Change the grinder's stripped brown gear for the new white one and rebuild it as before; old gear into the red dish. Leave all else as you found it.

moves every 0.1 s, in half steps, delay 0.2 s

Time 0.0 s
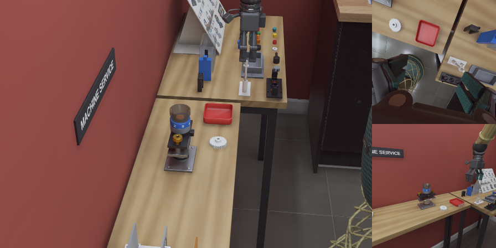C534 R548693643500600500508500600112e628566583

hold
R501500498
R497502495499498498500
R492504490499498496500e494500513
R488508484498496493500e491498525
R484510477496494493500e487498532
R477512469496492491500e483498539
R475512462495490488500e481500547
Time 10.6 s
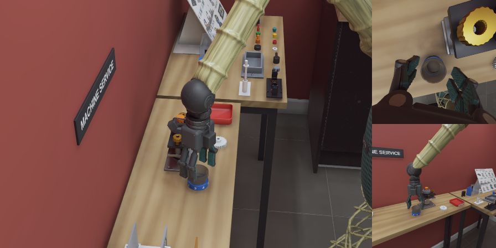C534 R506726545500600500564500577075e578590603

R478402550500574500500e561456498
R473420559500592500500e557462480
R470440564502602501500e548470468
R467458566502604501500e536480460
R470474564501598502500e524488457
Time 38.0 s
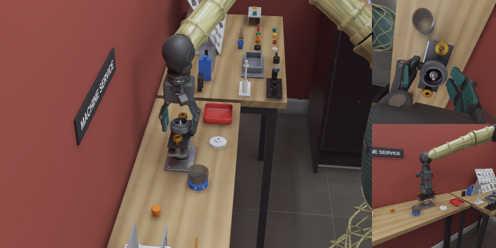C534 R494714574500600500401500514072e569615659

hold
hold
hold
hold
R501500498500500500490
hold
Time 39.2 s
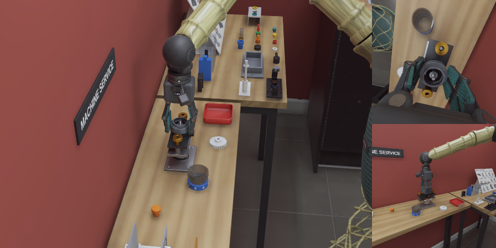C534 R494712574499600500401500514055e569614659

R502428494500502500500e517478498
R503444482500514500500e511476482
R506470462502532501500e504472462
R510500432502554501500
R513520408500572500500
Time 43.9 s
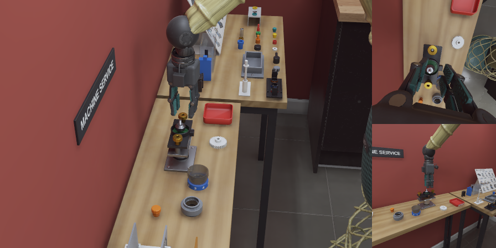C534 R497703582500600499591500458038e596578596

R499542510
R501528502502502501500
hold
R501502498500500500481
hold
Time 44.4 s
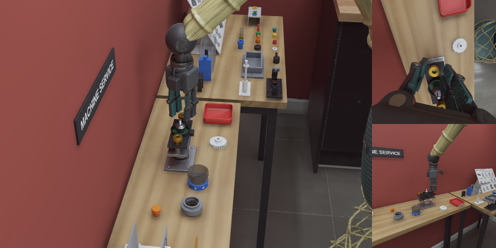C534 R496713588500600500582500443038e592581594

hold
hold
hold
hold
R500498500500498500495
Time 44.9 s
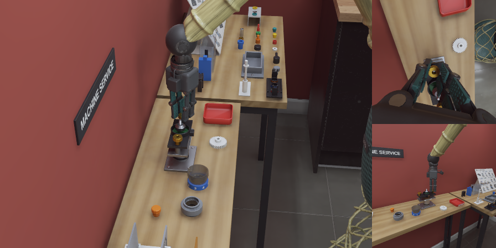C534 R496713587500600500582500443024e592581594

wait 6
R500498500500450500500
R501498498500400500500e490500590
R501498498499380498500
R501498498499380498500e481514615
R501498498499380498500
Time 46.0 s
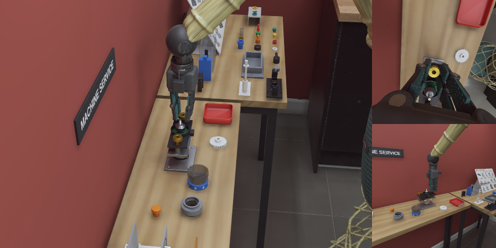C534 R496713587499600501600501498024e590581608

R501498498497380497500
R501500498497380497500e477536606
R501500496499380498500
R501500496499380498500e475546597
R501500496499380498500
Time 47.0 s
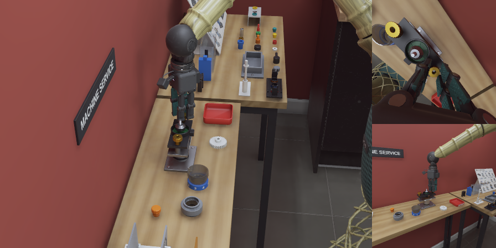C534 R496712588499600501440499580023e580602656

R500500494497386497500
R500500494499386498500e481554547
R500500494499390498500
R500500494499390498500e484550537
R500500494499390498500
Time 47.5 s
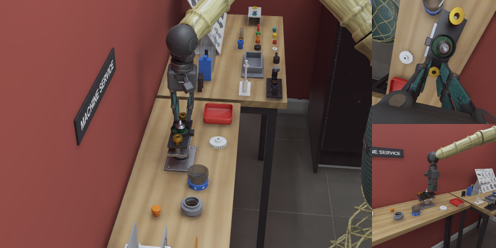C534 R496712588500600501401500488023e575615669

R500500494499390498500
R500500492499392498500e484544527
R500500492499392498500e484546527
R500500492497390497500e486542521
R500500492497398497500e489538518
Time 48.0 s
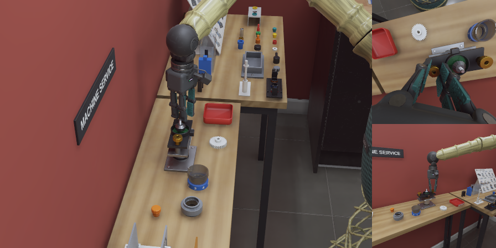C534 R496712588499600501458501409023e572627677

R500500492498436499500
R500500492498484499510
R500500492498540501509
R500502494499586502500e508472486
R503500497499606502500
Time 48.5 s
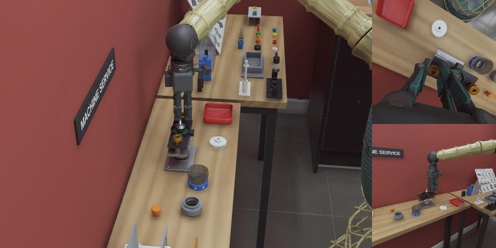C534 R496712588500600500493500400033e571630678

R502500499500610500500e510464478
R502500499500610500500
R500500500499610502500e513460475
R500500500499610502500
R500500500499608502500e512458470
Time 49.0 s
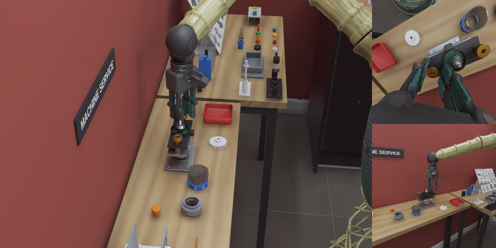C534 R496712587500600500412500453033e574620672

R500498500502610501500
R502498501502612501500e515454461
R500498500499614502500
R500500500499614502500e517452453
R500500500502614501500
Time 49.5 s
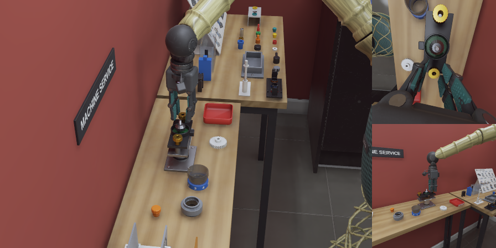C534 R496712587500600500414500552033e578608663

R500500500502616501500e519448439
R500498500501618502500
R502498501499620502500e523450430
R502498501499620502500
R500498500501620502500e521456417
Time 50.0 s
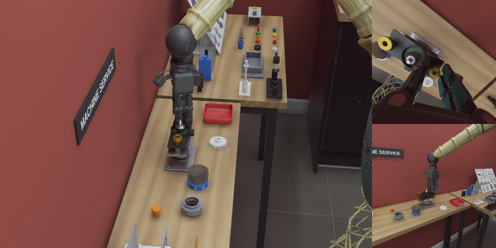C534 R496712587500600500507500600033e583594645

R500498500502620501500
R500500500500620500500
R500500500499620502500e520470404
R500498500501620502500
R500498500502610501500e518484405
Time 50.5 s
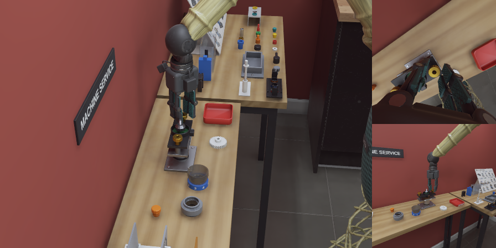C534 R496713587500600499593500537033e588583621

R500498500502570501500
R499500502500518500487
R501500502500454500500
R502500501500404500500e485514585
R501500498499382498500
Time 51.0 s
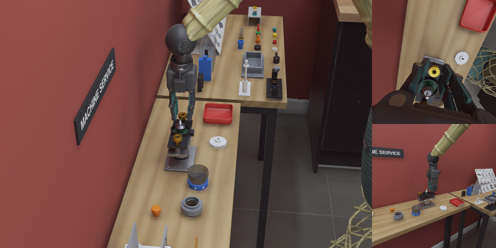C534 R496712588500600500600500499024e590582611

R501500498499378498500
R501502498499378498495e478536604
R501502496499378498500
R501502496499378498500e475548597
R501502496499378498500
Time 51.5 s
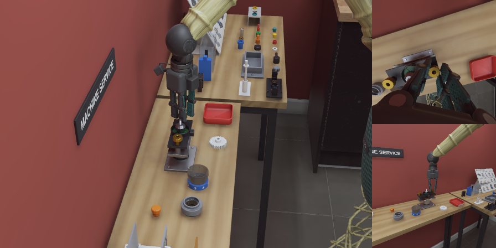C534 R496712588500600501546499589024e585589636

R501502496497380497500
R501502496497380497500e476558580
R501502496497380497500
R501502496499382498500e478558566
R502502494499384498500
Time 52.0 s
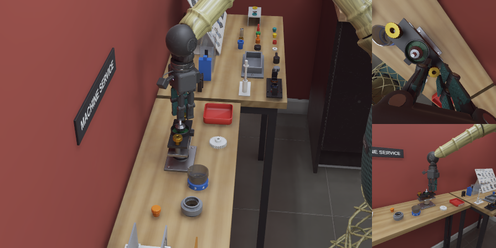C534 R496712588500600501440499580024e580602657

R500502494499386498500e479556552
R500502494497388497500
R500502494497388497500
R500502494499388498500e484550537
R500502494499390498500
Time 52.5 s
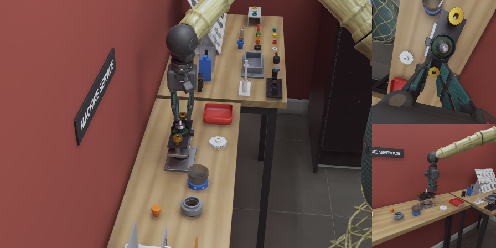C534 R496712588500600501401500488024e575615669

R500502494497390497500
R500502494497390497500e486546527
R500502494498390499500
R498502491498390499500e487544523
R498502491498396499500e486542519
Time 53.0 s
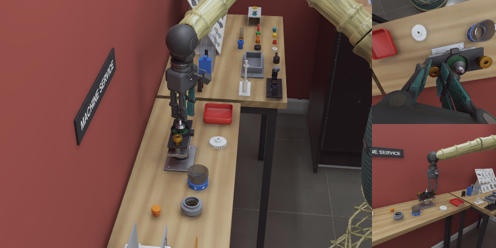C534 R497712588500600501458501409024e572627677

R498502491498434499500
R498502491498476499500
hold
hold
R499500498500500500500
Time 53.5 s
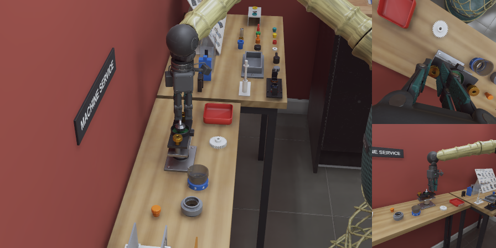C534 R497712588500600501506501400024e570632679

hold
hold
hold
R501500498500500500500
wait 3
R501500498498508499510
R499500496498544501509
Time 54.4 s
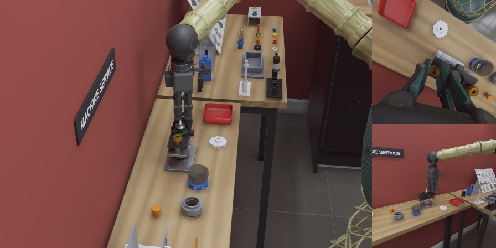C534 R497712589500600501507501400024e570632679

R500502494498582501500e506476487
R500500494499602502500
R501500498499608502500e510464480
R501498498499610502500
R500500500499610502500e511462476
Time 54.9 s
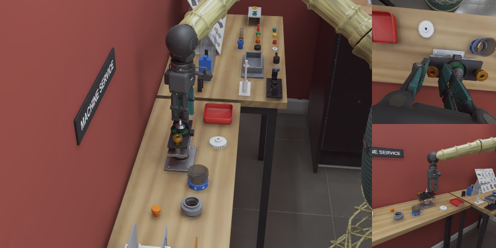C534 R496712588500600500448500414033e572625676

R500498500502608501500
R500498500502608501500e514458471
R500500500499610502500
R502500501499612502500e516456465
R500498500499614502500
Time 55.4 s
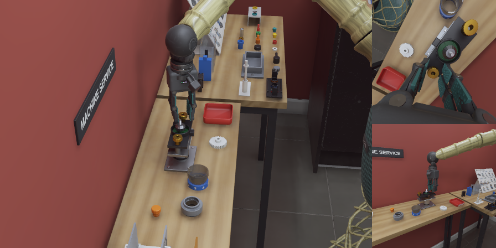C534 R496712587500600500400500499033e576614668

R500498500502614501500e518450451
R500498500502614501500
R500500500499616502500e520450443
R500500500499618502500
R502498501502620501500e522450429
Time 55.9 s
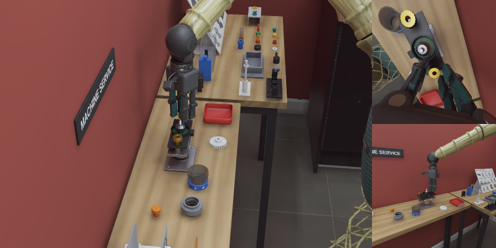C534 R496712588500600500451500587033e580600654

R500498500502620501500
R500500500499620502500e522454419
R500498500499620502500
R502498501501620502500e521462408
R500498500502620501500
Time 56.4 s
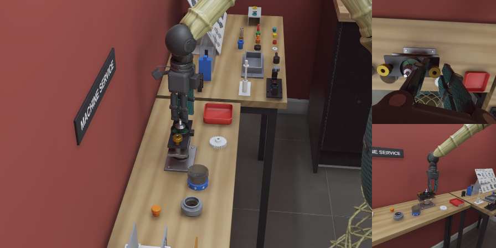C534 R496712588500600499557501582033e586587633

R500500500500620500500
R500500500499614502500e518482403
R500498500501574502500
R500498500502522501487
R500500500501460498500
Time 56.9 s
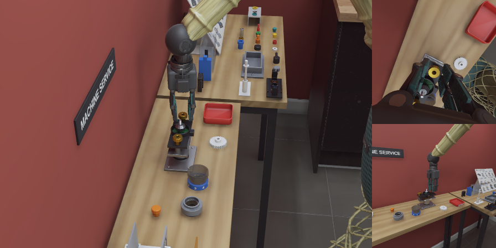C534 R496712587500600500599500490033e590581609

R502502501501408498500e485514585
R500502500498384499500
R500502500499378498500
R501502498499378498495e476536601
R501502498499378498500
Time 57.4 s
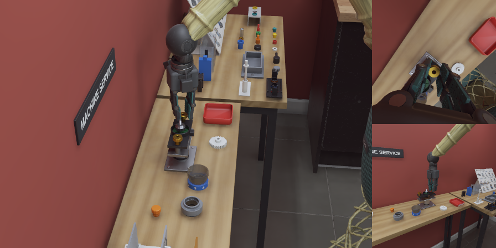C534 R496712588499600500587500549024e587585627

R501502498499378498500e475548597
R501502498499378498500
R501502496499378498500e475556584
R501502496499380498500
R499502496499380498500e477560570
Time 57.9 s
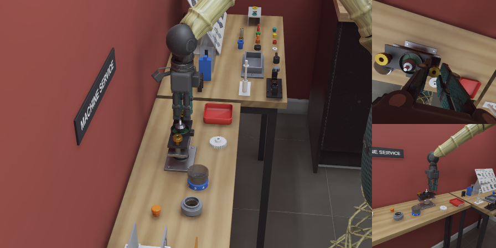C534 R496712588499600501494499600023e582597650

R499502496499382498500
R499502496497384497500
R500502494497384497500e479556552
R500502494499386498500
R500502494499388498500e481552540
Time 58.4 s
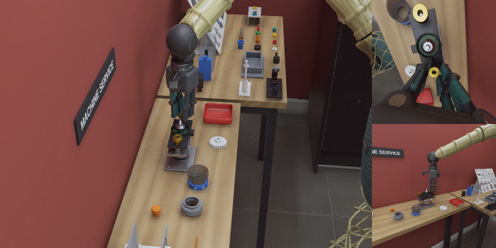C534 R496712588500600501409499541023e577611666

R500502494498390499500
R500502494496390499500e484550535
R500502494499388498500
R500502494499388498500e484548527
R500502492499390498500
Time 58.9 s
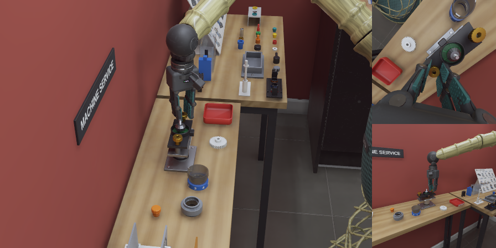C534 R496712588499600501418500443023e573623674

R500502492499390498500e488544522
R500502492499394498500e488542520
R500502492498430499500
R500502492498476499510
R500502492498534499509
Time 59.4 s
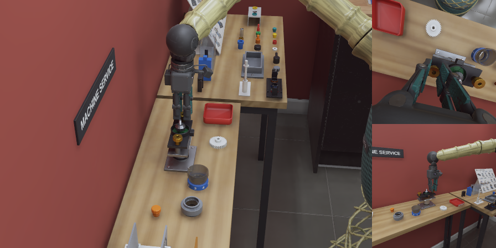C534 R496712588499600501501501400023e570632679

R500502494498582501500e507476489
R501500498498606501500
R502498501498610501500e511466482
R501498498499608502500
R500500500501608502500e511462476
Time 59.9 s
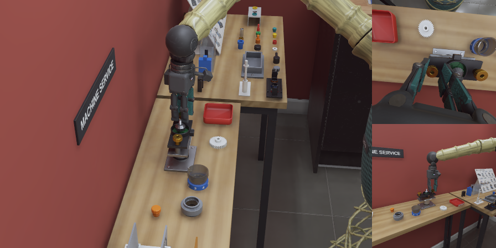C534 R496712588500600500448500415033e572626676

R500500500500610500500
R500500500499610502500e512458472
R500498500501610502500
R502498501500612500500e516454463
R500498500500614500500
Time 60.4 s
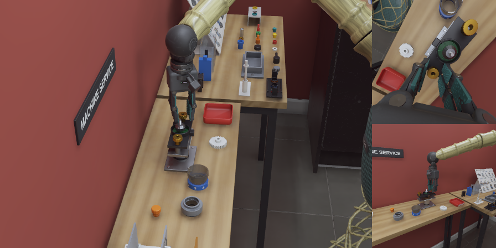C534 R496712588499600500400499500033e575614668

R500500500499614502500e517454455
R500498500501614502500
R502500501502616501500e517450445
R500498500500618500500
R500500500499620502500e521450431
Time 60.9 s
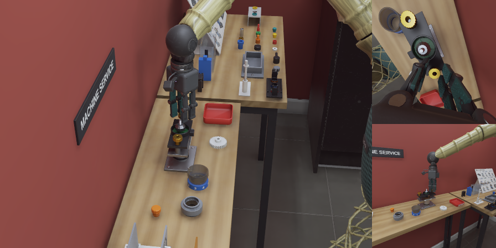C534 R496712588500600500451500587033e580601655

R500498500501620502500
R502498501501620502500e523454417
R500498500501620502500
R499500502500620500500e520462410
R500498500500620500500
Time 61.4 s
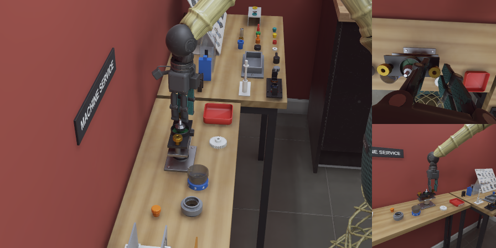C534 R496712587499600500557500582033e586588634

R500498500501618502500e520472404
R500500500501614502500
R500500500500574500500
R500500500500528500500
hold
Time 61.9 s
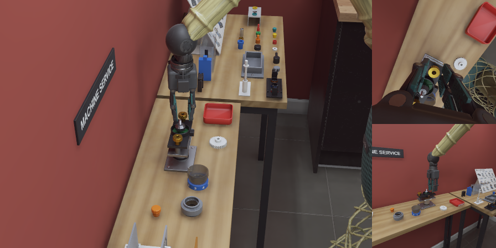C534 R496712588500600500599500490033e590582611

hold
hold
hold
hold
hold
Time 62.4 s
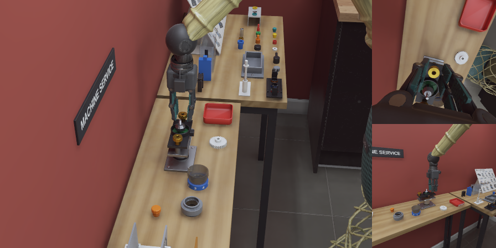C534 R496712588500600500599500484033e590582610

R501500498
hold
hold
hold
R501500498500450500483e492508545
R501500498500400500500
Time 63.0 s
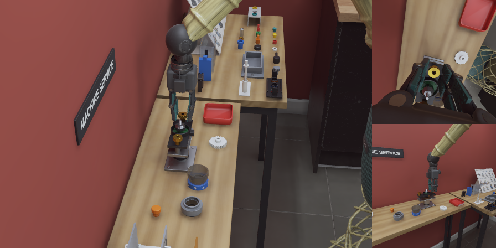C534 R496712587500600500599500485033e590582610

R499502502499382498500e480524602
R499502502501380498500
R499502502501380498500e476538601
R498502499499380498500
R498502499499380498500
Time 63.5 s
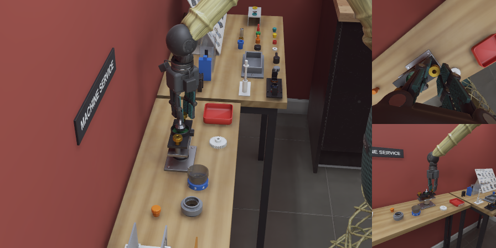C534 R497712587499600501572500569025e586588634

R497504497499380498500e475554584
R497504497499380498500
R497504495499380498500e476558574
R497504495498380499500
R498504493496382499500e477558560
